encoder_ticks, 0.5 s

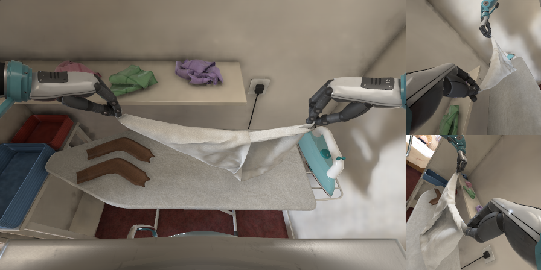R joints 10 94 -12 131 116 -36 -31, 351 -243 1283, 16 25 -96, 51 81 29, 0, tips 15 38 123, 21 48 125, 5 40 121. L joints 35 76 -29 129 102 -50 -21, 366 208 1283, 14 -26 -95, -45 84 -30, 0, tips 15 -54 122, 21 -60 125, 5 -39 120. Torso joints 539. Base. Head 0 54. Camera 90 0 1586, 58 0 -81, 0 -100 0
2163,3116,1917,3540,3370,1643,1693,0,15,38,123,21,48,125,5,40,121,2449,2916,1717,3517,3211,1482,1808,0,15,-54,122,21,-60,125,5,-39,120,539,0,0,2048,2047,2667

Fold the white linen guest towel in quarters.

2201,3154,1855,3526,3448,1666,1614,0,19,65,110,18,27,113,5,38,119,2433,2936,1728,3504,3244,1488,1771,0,19,-77,110,20,-40,117,5,-37,119,539,0,0,2048,2048,2667
